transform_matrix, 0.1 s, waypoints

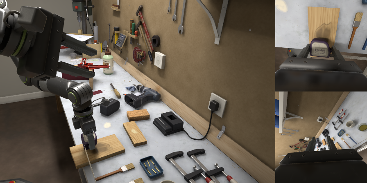R 779 -124 469, 48 74 -47, 19 -61 -77, 38. L 637 75 70, 6 6 -100, 71 -70 0, 73. Camera 997 -476 608, -27 85 -45, 95 32 4
right matrix: 0.856 0.190 0.480 0.779 -0.278 -0.613 0.739 -0.124 0.435 -0.767 -0.472 0.469; gripper: 0.038
left matrix: 0.701 0.710 0.063 0.637 0.708 -0.704 0.059 0.075 0.087 0.003 -0.996 0.070; gripper: 0.073

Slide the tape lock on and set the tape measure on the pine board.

right matrix: 0.853 0.192 0.485 0.779 -0.281 -0.615 0.737 -0.122 0.440 -0.765 -0.471 0.469; gripper: 0.039
left matrix: 0.701 0.710 0.067 0.637 0.708 -0.704 0.055 0.075 0.086 0.009 -0.996 0.049; gripper: 0.063
